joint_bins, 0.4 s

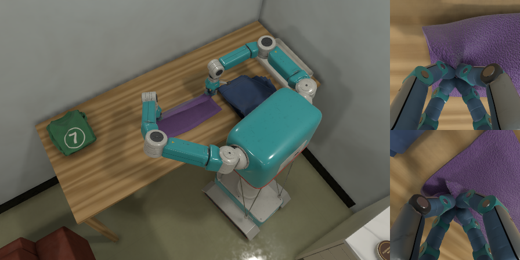R joints 92 33 -79 92 92 -79 -10, 467 -34 863, 4 9 -99, 5 99 9, 5, tips 0 -8 123, 9 0 123, 0 10 123, -7 0 123. L joints 94 63 -95 85 -73 72 -19, 539 309 865, 1 -5 -100, 56 -83 5, 3, tips 0 10 122, 8 0 123, 0 -7 122, -8 0 121. Torso joints 352. Base. Camera -245 729 2351, 35 -32 -88, -67 -74 0

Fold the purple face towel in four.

125 129 122 155 111 135 155 0 128 128 128 128 128 128 128 128 128 128 128 128 123 146 125 163 113 111 145 0 128 128 128 128 128 128 128 128 128 128 128 128 128 128 128 128
